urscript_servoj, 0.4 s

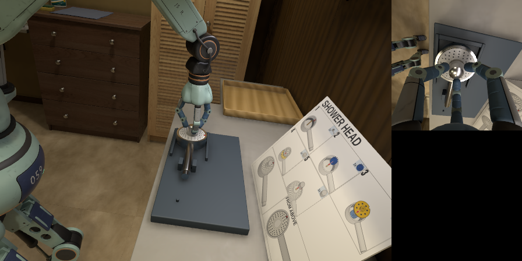R joints -16 33 97 -3 42 46, 494 142 89, 2 0 -100, 88 -48 1, 34, tips 0 -25 147, 21 13 146, -22 12 146. Torso joints 281. Base. Camera 379 -595 521, 14 84 -52, 99 -10 12
servoj([-0.2722, 0.5749, 1.6944, -0.0526, 0.7300, 0.8058])
rq_move(194)
set_thumb([0.000, -0.025, 0.147])
set_index([0.021, 0.013, 0.146])
set_middle([-0.022, 0.012, 0.146])
set_torso([0.281])
set_base([0.000, 0.000, 0.0000])

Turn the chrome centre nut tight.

servoj([-0.2705, 0.5760, 1.6919, -0.0446, 0.7340, -0.1702])
rq_move(193)
set_thumb([0.000, -0.024, 0.147])
